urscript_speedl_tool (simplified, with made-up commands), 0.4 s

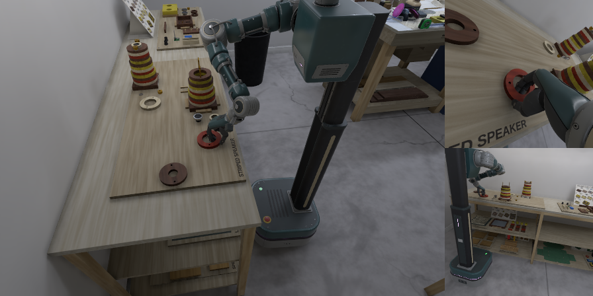R -28 693 727, -1 100 0, -90 -1 43, 16, tips 16 33 123, 23 64 125, 6 64 124, -10 40 62, -21 40 56. Base. Camera 1584, -1 71 70, 100 1 0

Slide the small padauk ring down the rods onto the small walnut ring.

speedl(in_tool([-0.013, 0.009, -0.105, 0.00, 0.00, -0.01]), a=5)
rq_move(252)
set_thumb([0.000, 0.000, -0.003])
set_index([0.000, -0.003, 0.000])
set_middle([-0.001, -0.003, 0.000])
set_ring([0.000, 0.001, -0.009])
set_little([-0.002, 0.000, -0.005])
set_base([0.000, 0.000, 0.000])
